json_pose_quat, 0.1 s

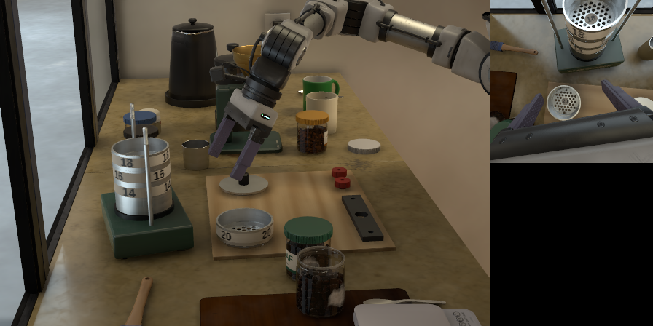R 771 263 146, 44 22 -87, 47 -88 2, 110. Base. Camera 575 1525 620, 12 -93 -35, -99 -12 -2
{"arm": {"position": [0.771, 0.263, 0.146], "rotation": [0.053, -0.938, -0.235, -0.249], "gripper": 0.110}, "base": [0.000, 0.000, 0.000]}

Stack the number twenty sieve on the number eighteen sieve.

{"arm": {"position": [0.736, 0.269, 0.107], "rotation": [0.061, -0.934, -0.248, -0.249]}}
